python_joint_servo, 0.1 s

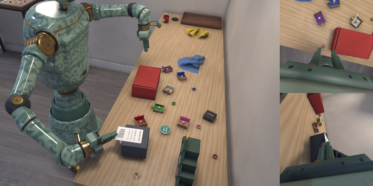R joints 34 72 -45 64 -22 78 -44, 522 -458 78, 61 79 -6, 8 1 100, 3. L joints 97 36 -73 105 128 -128 115, 509 156 182, 18 0 -98, 5 -100 1, 34. Torso joints 291. Base. Camera 765 -1054 854, -17 75 -64, 96 26 4
right.servo_j([0.599, 1.253, -0.792, 1.119, -0.391, 1.367, -0.767])
right.gripper.move(0.003)
left.servo_j([1.694, 0.633, -1.271, 1.836, 2.239, -2.227, 2.006])
left.gripper.move(0.034)
torso.move(0.291)
base.move(0.000, 0.000, 0.000)

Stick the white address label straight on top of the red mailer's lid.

right.servo_j([0.601, 1.254, -0.791, 1.129, -0.389, 1.354, -0.758])
right.gripper.move(0.000)
left.servo_j([1.693, 0.633, -1.270, 1.835, 2.238, -2.226, 2.004])
